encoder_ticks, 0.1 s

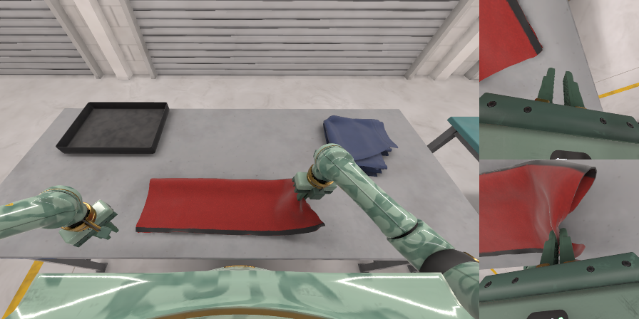R joints 17 32 -34 107 80 -119 78, 369 -209 907, 0 10 -99, 1 -99 -10, 4. L joints 16 79 -58 116 75 -68 -67, 258 400 891, 0 0 -100, -79 62 0, 16. Torso joints 466. Base. Head 0 54. Camera 103 0 1493, 58 0 -81, 0 -100 0
2247,2410,1666,3260,2958,699,2934,4,2229,2944,1388,3364,2904,1278,1285,16,466,0,0,2048,2047,2666

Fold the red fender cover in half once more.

2250,2411,1665,3263,2963,693,2941,2,2229,2944,1388,3364,2904,1279,1285,16,466,0,0,2048,2049,2666
